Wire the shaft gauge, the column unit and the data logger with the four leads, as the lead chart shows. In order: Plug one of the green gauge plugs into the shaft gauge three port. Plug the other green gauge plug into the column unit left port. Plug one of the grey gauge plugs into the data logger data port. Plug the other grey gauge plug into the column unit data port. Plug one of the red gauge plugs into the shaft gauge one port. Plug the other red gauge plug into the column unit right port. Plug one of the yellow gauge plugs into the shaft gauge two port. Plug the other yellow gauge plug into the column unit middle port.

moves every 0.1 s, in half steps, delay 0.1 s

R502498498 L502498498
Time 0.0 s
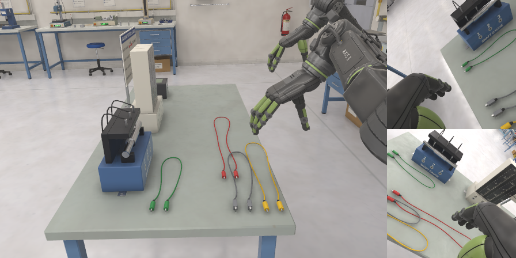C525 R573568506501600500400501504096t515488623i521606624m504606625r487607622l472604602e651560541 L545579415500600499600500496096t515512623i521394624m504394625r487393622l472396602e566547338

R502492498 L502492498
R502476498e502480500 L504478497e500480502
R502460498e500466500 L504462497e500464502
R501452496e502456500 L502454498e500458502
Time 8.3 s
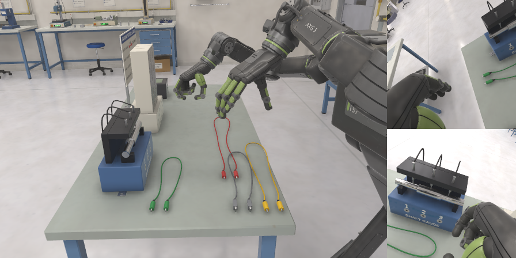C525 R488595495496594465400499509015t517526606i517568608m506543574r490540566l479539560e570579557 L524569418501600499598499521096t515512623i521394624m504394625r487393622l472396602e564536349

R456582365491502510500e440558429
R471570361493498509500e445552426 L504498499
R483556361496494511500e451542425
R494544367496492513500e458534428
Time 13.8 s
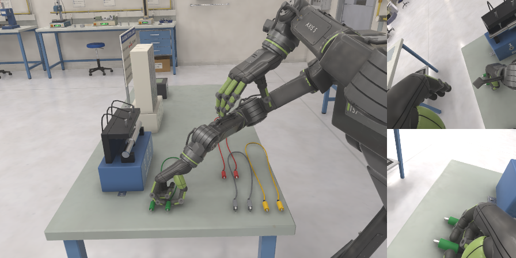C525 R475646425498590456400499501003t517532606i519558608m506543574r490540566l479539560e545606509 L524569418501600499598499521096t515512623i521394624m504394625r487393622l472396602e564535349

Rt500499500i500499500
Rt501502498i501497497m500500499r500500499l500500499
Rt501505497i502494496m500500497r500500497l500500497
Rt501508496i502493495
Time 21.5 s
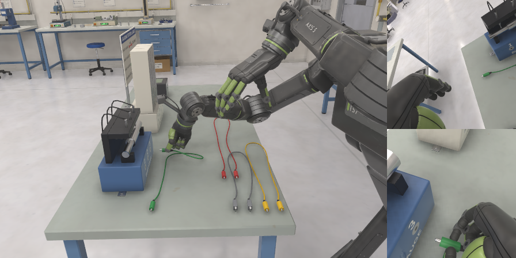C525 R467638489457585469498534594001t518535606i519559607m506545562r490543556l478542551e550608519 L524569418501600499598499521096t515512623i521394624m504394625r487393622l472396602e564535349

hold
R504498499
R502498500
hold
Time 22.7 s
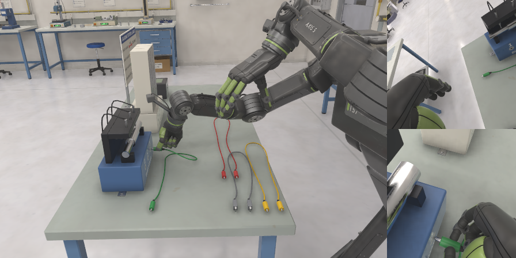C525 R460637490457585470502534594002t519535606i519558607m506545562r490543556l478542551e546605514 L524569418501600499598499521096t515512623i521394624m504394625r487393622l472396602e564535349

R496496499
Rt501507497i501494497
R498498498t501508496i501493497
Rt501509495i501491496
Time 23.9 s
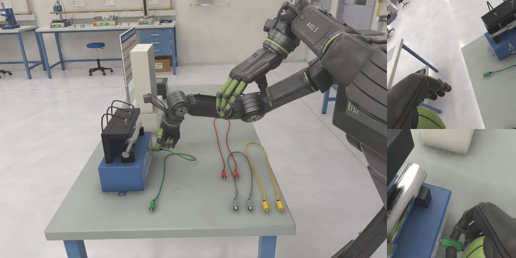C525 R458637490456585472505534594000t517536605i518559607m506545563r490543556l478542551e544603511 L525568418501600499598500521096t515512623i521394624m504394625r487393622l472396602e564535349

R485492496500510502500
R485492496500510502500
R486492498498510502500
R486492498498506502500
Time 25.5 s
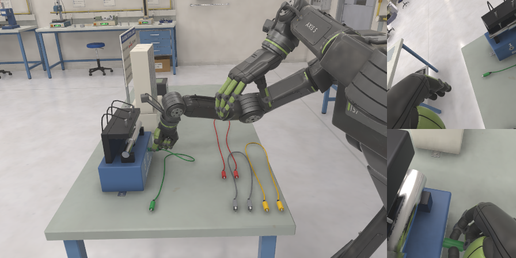C525 R456636490453585477515534593000t514537605i518559608m506545562r490543556l478542551e542602507 L524569418501600499598499521096t515512623i521394624m504394625r487393622l472396602e564536349

Rt499497501i499503500
Rt500495501i500505500
hold
Rt501497499i500502500m500500501r500499501
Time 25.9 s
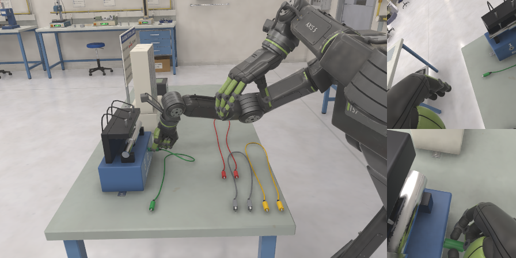C525 R455636490453585477515534593004t513534606i518563608m506545562r490543556l478542551e542602507 L524569418501600499598499521096t515512623i521394624m504394625r487393622l472396602e564535349

Rt502498500m500499506r500498503l500499501
Rt502495500i499503499r500497504l501498505
R508492501t502495501m500500506r500499506l500499504
R517486503500498500500t502496501m500500506r500499505l500499502
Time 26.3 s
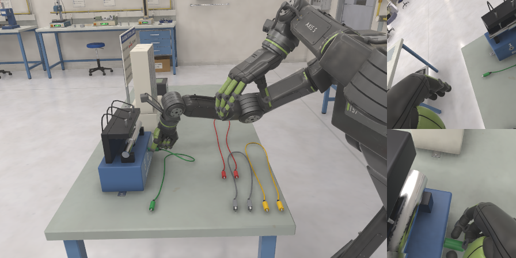C525 R455636490453585477515534593009t515530606i518565608m506544567r490541559l478540553e542602507 L524569418501600499598499521096t515512623i521394624m504394625r487393622l472396602e564535349

R529476503500494500500m500500505r500500504l500500502
R539466502502488502500
R550458496505482503500r500500502
R559452490505476505500m500500501l500500502
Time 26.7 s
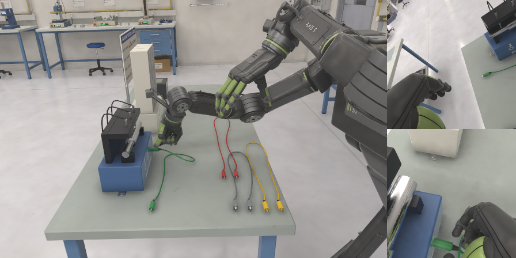C525 R461632490454585475511533594014t517526606i517568607m506544573r490540564l478540557e545604512 L524569418501600499598499521096t515512623i521394624m504394625r487393622l472396602e564535349

R566448481505468505500
R569446476507464505500e522498545
R571446474507462505500
R570446472507462505500l501499501
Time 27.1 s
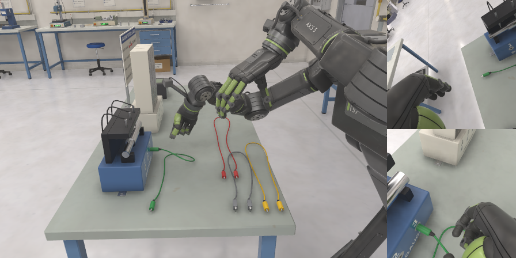C525 R474621487456584469489529595014t517526606i517568607m506544574r490540566l478540559e550605521 L525569418501600499598499521096t515512623i521394624m504394625r487393622l472396602e564535349

R568446471507462507500e510480539
R564448467507462507500e502458548
R556458458507462505500e495450541
R544470448505462505500e490454526
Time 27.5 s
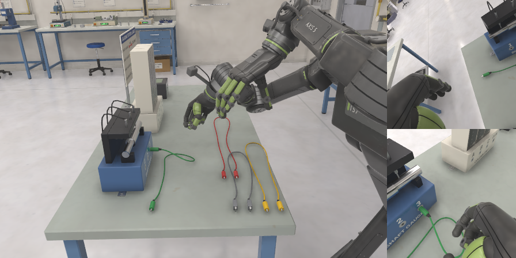C525 R489610480462584462461523589014t517526606i517568607m506544574r490540566l479539560e552601531 L524569418501600499598499521096t515512623i521394624m504394625r487393622l472396602e564535349

R527484433505462505500e481460507
R516498422507464505500e475478486
R505508418507464505500e477498471
R497516419505464505500e483508468
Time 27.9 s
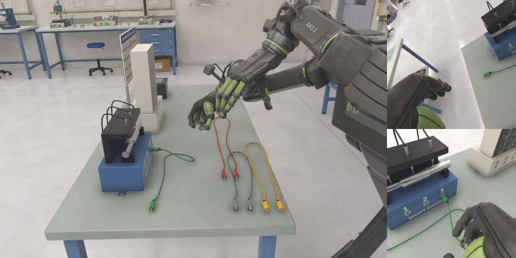C525 R496607466471585457437517576014t517526606i517568607m506544574r490540566l479539560e549593532 L525569418501600499598499521096t515512623i521394624m504394625r487393622l472396602e564536349

R483524432505464505500
R469532446505464507500
R455542459505464507500
R444550467505464507500e504520485
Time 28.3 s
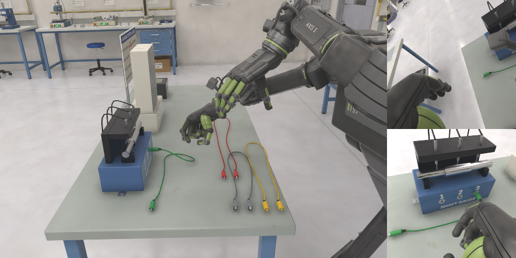C525 R492613451480586453418512557014t517526606i517568607m506544574r490540566l479539560e546595527 L524569418501600499598499521096t515512623i521394624m504394625r487393622l472396602e564536349

R440554467507464507500e501518482
R438554468507464507500
R438552470505464507500
R438552470505466507500
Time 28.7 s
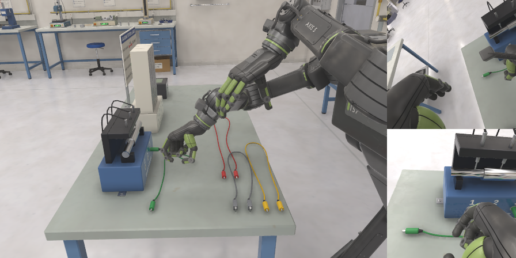C525 R480625444489588454406506533014t517526606i517568607m506544574r490540566l479539560e546598523 L524569418501600499598499521096t515512623i521394624m504394625r487393622l472396602e564535349

R445546473505468505500
R454540477503472506500
R467528483503482506500
R480516489503490504500
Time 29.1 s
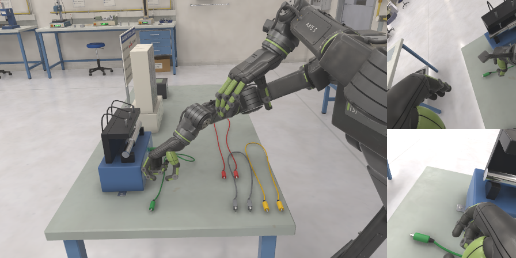C525 R468636438497589455400501509014t517526606i517568607m506544574r490540566l479539560e543598517 L524569418501600499598499521096t515512623i521394624m504394625r487393622l472396602e564535349

R491506495500494502500
hold
hold
hold
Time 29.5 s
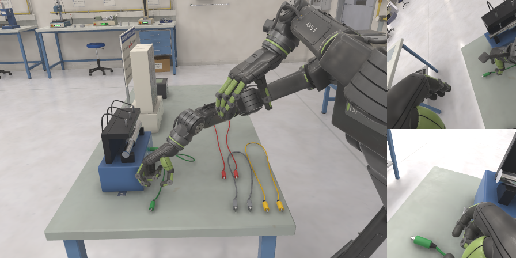C525 R465638437499590456400500503014t517526606i517568607m506544574r490540566l479539560e542598514 L524569418501600499598499521096t515512623i521394624m504394625r487393622l472396602e564535349

R502500489
R500506478
R500516464502498500500
R498524454502496500500
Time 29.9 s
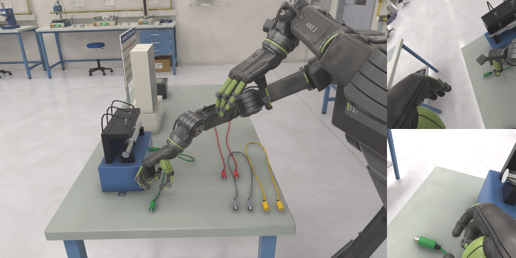C525 R464640434498590456400500503014t517526606i517568607m506544574r490540566l479539560e542599512 L524569418501600499598499521096t515512623i521394624m504394625r487393622l472396602e564535349

R499526460
R501524471e495504472
R504522485
R503514493
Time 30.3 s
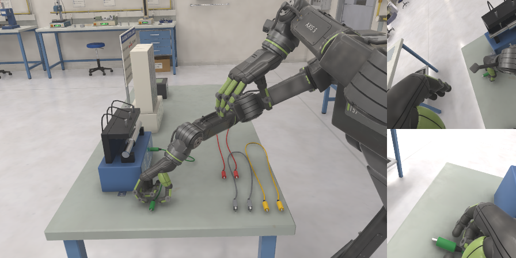C525 R464646426499590457400500501014t517526606i517568607m506544574r490540566l479539560e540600505 L524569417501600499598499521096t515512623i521394624m504394625r487393622l472396602e564535349

R502510498
R502504500
hold
hold
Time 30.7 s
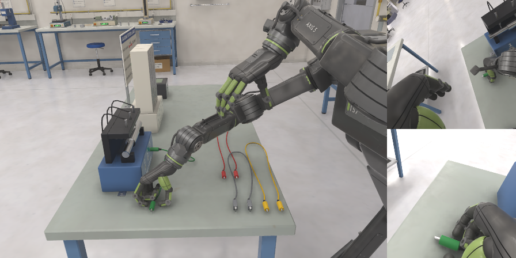C525 R464648426499590456400500501014t517527606i517568607m506544574r490540566l479539560e541601503 L525568418501600499598499521096t515512623i521394624m504394625r487393622l472396602e564535349

Rt501505500i501495500
R502502500t500505500
Rt500504500i500495500
R500500500i500495500
R498498500i500495500
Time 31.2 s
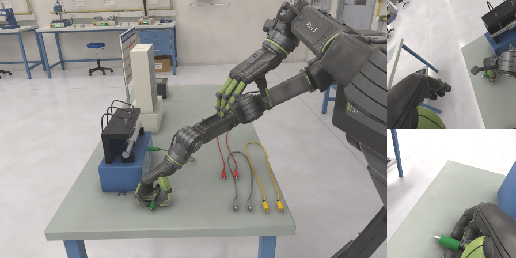C525 R464648426499590456400500501008t518531606i518563607m506544574r490540566l479539560e541601503 L525569418501600499598499521096t515512623i521394624m504394625r487393622l472396602e564535349

R498498500t500502500i501495500
R498498498t500503500i501495500
Rt500501500i500499500
Rt500502499i500498499m500500499r500500499l500500499
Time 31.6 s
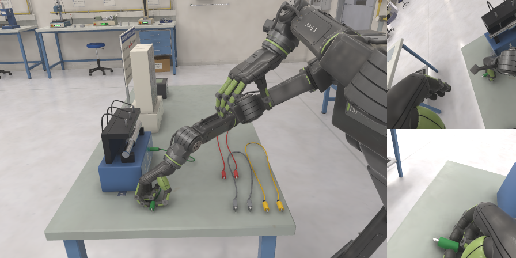C525 R463648426499590456400500501003t518532606i519558608m506544574r490540566l479539560e540601503 L524569418501600499598499521096t515512623i521394624m504394625r487393622l472396602e564535349

Rt501505498i501496497m500500497r500500497l500500497
Rt500503499i500497498l501500497
R504498499t500501499m500500497r500500497
Ri500498499m500500497r500500497l501501498
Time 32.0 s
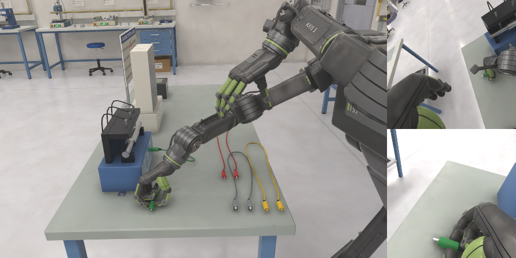C525 R463648426499590456400500501002t518533606i519558607m506544572r490540563l479539557e540601503 L524569418501600499598499521096t515512623i521394624m504394625r487393622l472396602e564535349

R502496500t500502498i501497498m500500497l500500498
R502490500t500503498i501495497m500500497r500500497l500500498
R502482500m500500497l500500498
R505468503500504500500t500504499i501494498m500500497r500501497l500501498
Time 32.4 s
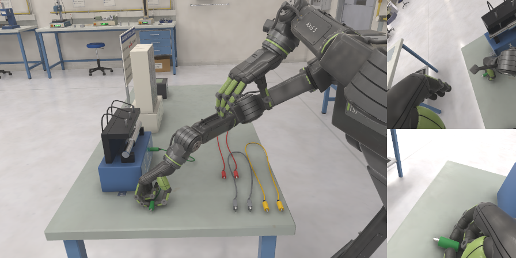C525 R463647426499590456400500501002t518534605i519558607m507544568r490540560l479539555e540601503 L524569418501600499598499521096t515512623i521394624m504394625r487393622l472396602e564535349

R511458508498506498500m500500497l500501498
R524456520498512498500
R540464534497518496500t500505498i501494497m500501498r500501499l500501499
R557478551495522495500t500505497i501493496l500501499
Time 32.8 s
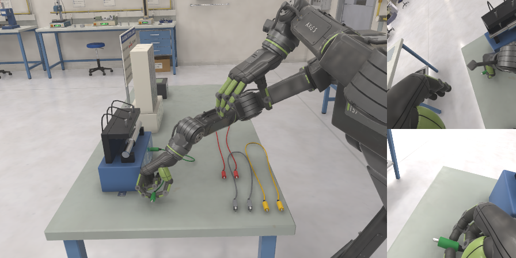C525 R465640428498590456400501507002t518534606i519558608m507544564r490541558l479540552e540600507 L524569417501600499598499521096t515512623i521394624m504394625r487393622l472396602e564535349

R566490568495526495500t500507497i501492496r499501499
R560496583495530495500t501508496i502491495r499501499l500501499e539508575
R547496592495532495500t501509495i502490494e539498575
R531498600495532493500t501511495i502489494r500501499
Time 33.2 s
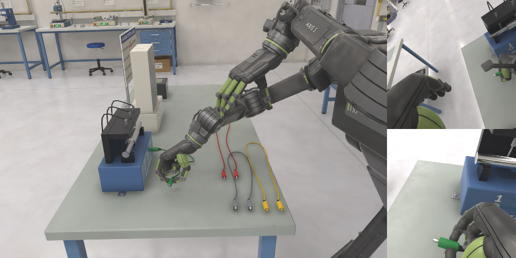C525 R478637442492588453403505526002t517534606i519557608m507545563r490542557l478542551e548602522 L525569418501600499598499521096t515512623i521394624m504394625r487393622l472396602e564535349

R519498606495530493500t502512494i502488493
R514498609495530493500
R512496610495530493500t501510495i501490495r500501500
R510496610495532495500t501506497i498494497m500500499e541468562
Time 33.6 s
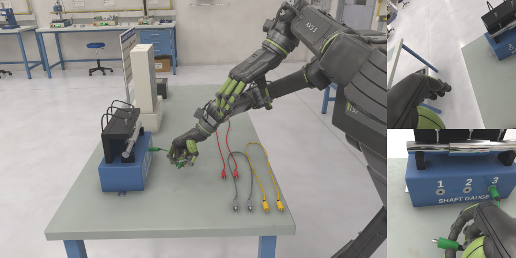C525 R482636465485587452412511547002t517534606i522557607m507545563r490543556l478542551e557600537 L524569418501600499598499521096t515512623i521394624m504394625r487393622l472396602e564535349

R512496608495532495500t502505497i499495497
R512494608495530495500
R512494608493530495500i501495497
R510496608493532495500
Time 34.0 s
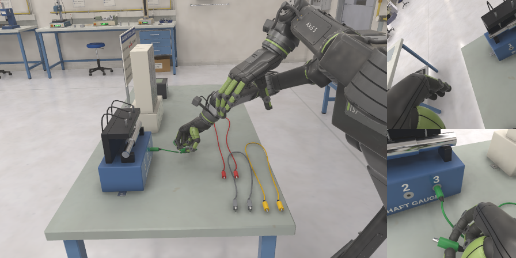C525 R484636489477585453426516566002t518534606i519557608m507545562r490543556l478542551e567593550 L524569418501600499598499521096t515512623i521394624m504394625r487393622l472396602e564536349

R510496608495532493500
R512494608495530493500
R512494608495530495500
R512496608495530495500
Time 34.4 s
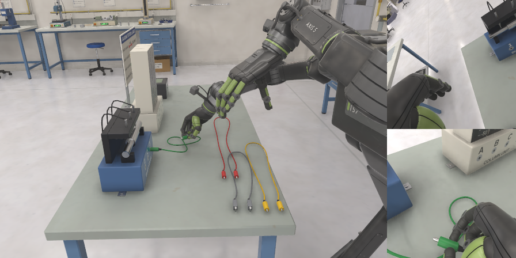C525 R486635513470584455445523580002t518534606i519557608m507545562r490543556l478542551e576583559 L524569418501600499598499521096t515512623i521394624m504394625r487393622l472396602e564536349

R509496606495532493500
R501494603495532493500
R488494597495530495500
R470496586495530495500e485512492
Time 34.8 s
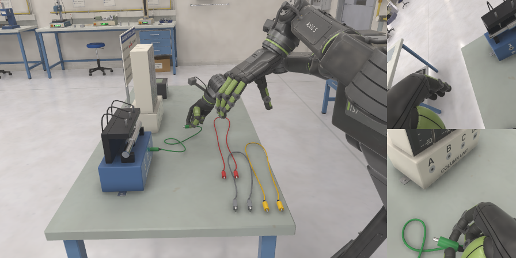C525 R487635536464584460466528590002t518534606i519557608m507545562r490543556l478542551e582573563 L525569418501600499598499521096t515512623i521394624m504394625r487393622l472396602e564536349

R451496575495530495500
R439500559497526494500i501494497
R436504543497522494500t500507496i501493496
R443508524497516496500t500508496i501491496
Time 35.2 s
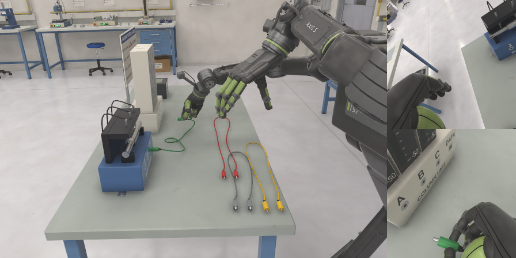C525 R477635554459584465487533594002t518534606i519557608m507545562r490543556l478542551e575579560 L524569418501600499598499521096t515512623i521394624m504394625r487393622l472396602e564536349

R453510510500512498500t501509495i502490495
R467508499t501511494i502489494
R483504495500504500500t502512493i503488493
R493500497t501510495i502490495
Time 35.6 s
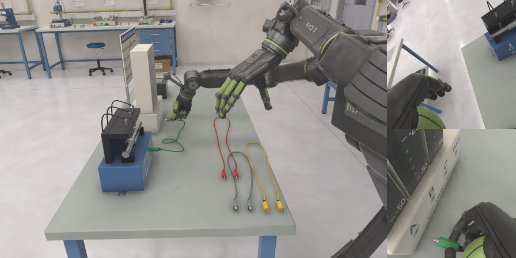C525 R466637558458585468497534594002t518534606i518557607m507545562r490543556l478542551e564586551 L524569418501600499598499521096t515512623i521394624m504394625r487393622l472396602e564536349

R500498498t501506497i501494497
R502496500502500502500t501504498i501495498
hold
hold
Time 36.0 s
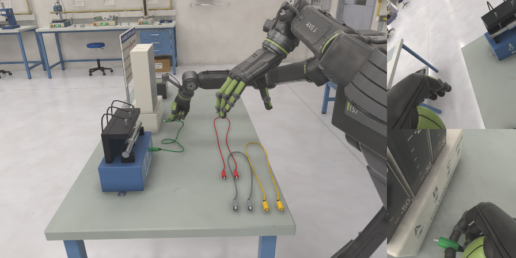C525 R465638558457585468498534594002t518534606i518557608m507545562r490543556l478542551e563587550 L525569418501600499598499521096t515512623i521394624m504394625r487393622l472396602e564536349

Ri501494497
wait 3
R504496497
hold
hold
R498494498
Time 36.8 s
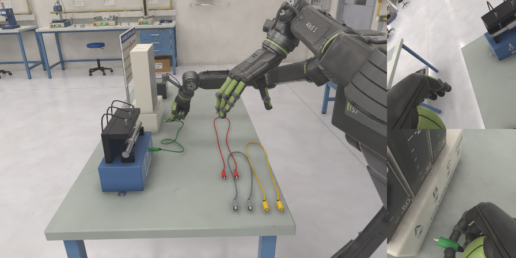C525 R465638558457585468498534594002t519534606i518557608m507545562r490543556l478542551e563587550 L524569418501600499598499521096t515512623i521394624m504394625r487393622l472396602e564536349

R492494499498500502500
R488492498
R486492498
R486494498
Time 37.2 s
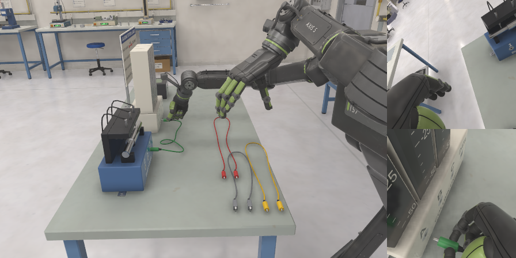C525 R462637558456584468497535594002t519534606i518557608m507545562r490543556l478542551e561587549 L524569418501600499598499521096t515512623i521394624m504394625r487393622l472396602e564536349

R488496498
R491496497500500502500
R496496499
R498496498
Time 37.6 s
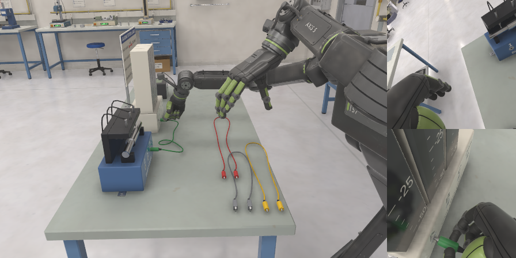C525 R459637558456584468497535594002t519534606i518557608m507545562r490543556l478542551e558587546 L524569418501600499598499521096t515512623i521394624m504394625r487393622l472396602e564536349

R498496498
hold
Rt500506497i502493496
Rt500507496i502492495
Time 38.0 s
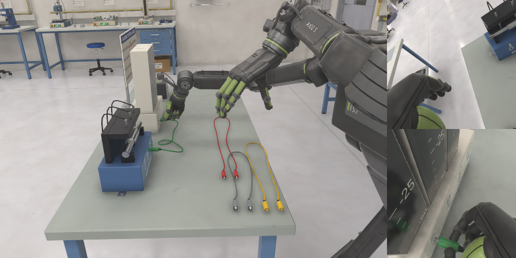C525 R459637558456584468497535594002t518534606i518557608m507545562r490543556l478542551e558587545 L525568418501600499598499521096t515512623i521394624m504394625r487393622l472396602e564536349

Rt500508496i502490494
Rt500510495i501489494
R503496495t501512494i502488492
R512496498t501510495i502489494
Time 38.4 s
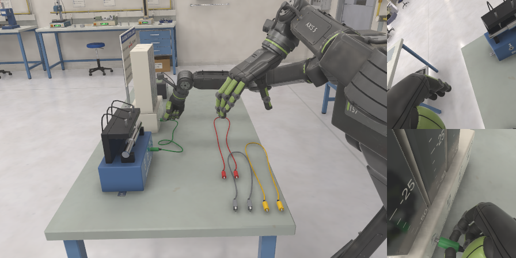C525 R459637558456584468497535594002t518534606i518557608m507545562r490543556l478542551e558587545 L524569418501600499598499521096t515512623i521394624m504394625r487393622l472396602e564536349

R522496500t501508496i502491495
R529496501t500509495i502489494
R529496501t500505497i501493496
R518498501t500504498i501494497
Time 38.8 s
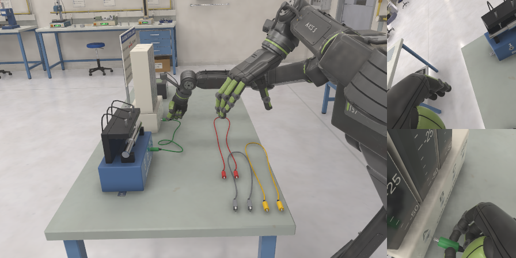C525 R462637558456584468497535594002t518534606i518557608m507545562r490543556l478542551e561587548 L524569418501600499598499521096t515512623i521394624m504394625r487393622l472396602e564536349

R508498499
hold
hold
R496496499500502502500
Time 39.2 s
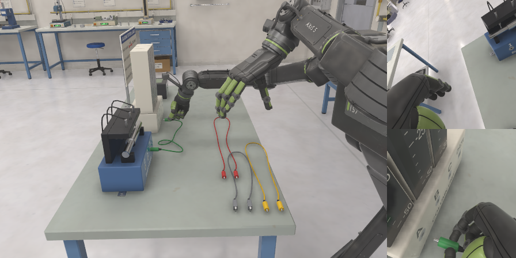C525 R464637558456584468497535594002t518534606i518557608m507545562r490543556l478542551e563587550 L524569418501600499598499521096t515512623i521394624m504394625r487393622l472396602e564536349

R489496498
R485496494501502504500
R483496495501502504500
R485496496
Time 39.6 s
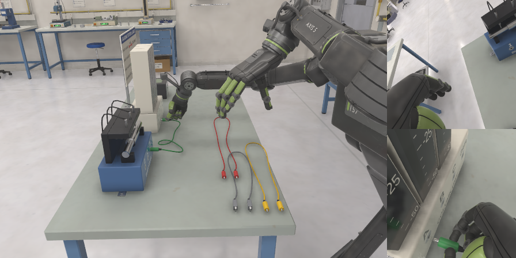C525 R461637558454583468498534594002t518534606i518557608m507545562r490543556l478542551e561588548 L524569418501600499598499521096t515512623i521394624m504394625r487393622l472396602e564536349

R489496498
R495496497
R498496498
Rt501506497i502492496
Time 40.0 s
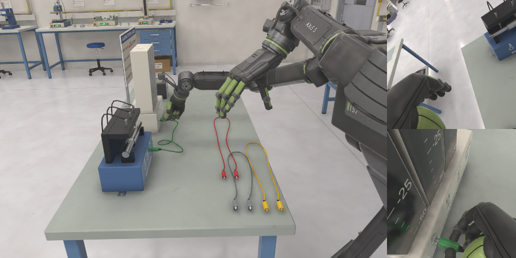C525 R458637558453583469498534594002t518534606i518557608m507545562r490543556l478542551e559588546 L525569418501600499598499521096t515512623i521394624m504394625r487393622l472396602e564536349

R499496496t501508496i502491495
Rt501509495i502490494
Rt501510495i502489493
R499496496t502514493i503485491m500500501
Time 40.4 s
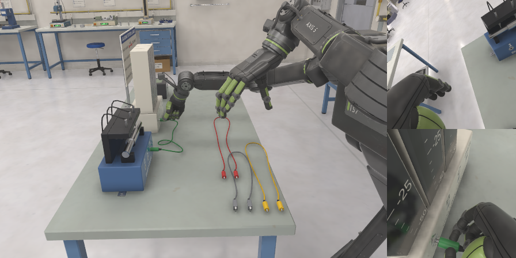C525 R458637558453583469498534594002t518534606i519557608m507545562r490543556l478542551e558588546 L525569418501600499598499521096t515512623i521394624m504394625r487393622l472396602e564536349

R495494493500502500500t503521487i503479484l500500501
R490494489500504500500t504523485i503478482
R488494490500506502500t505524485i506477483
R486494490500508502500l501500500
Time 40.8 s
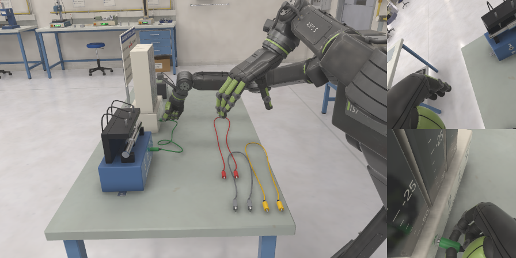C525 R457637558453583470501534594001t517535605i518557608m507545563r490543556l478542551e557588544 L525568418501600499598500521096t515512623i521394624m504394625r487393622l472396602e564536349

R486494488500510500500i506476482
R488494488500510500500
R486492488498508502500
R484494488498508502500
